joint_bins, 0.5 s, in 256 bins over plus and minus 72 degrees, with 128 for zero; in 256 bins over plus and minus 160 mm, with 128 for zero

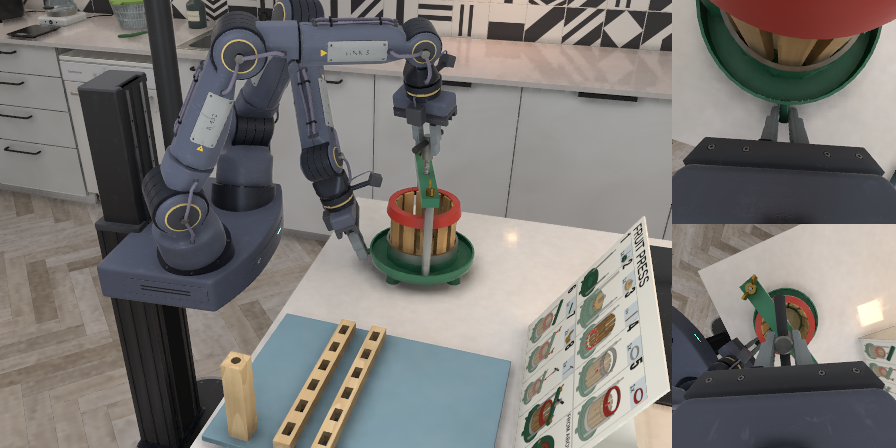R joints -36 34 -19 66 3 79 -50, 528 -30 275, 9 24 -97, 94 -35 0, 23. L joints -47 47 -1 109 -54 39 101, 403 -55 33, 36 7 -93, 19 -98 0, 13. Torso joints 577. Base. Camera 643 -1261 789, -21 85 -49, 97 23 -1

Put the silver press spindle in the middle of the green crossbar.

119 126 119 134 125 120 164 0 128 128 128 128 128 128 128 0 128 128 128 128
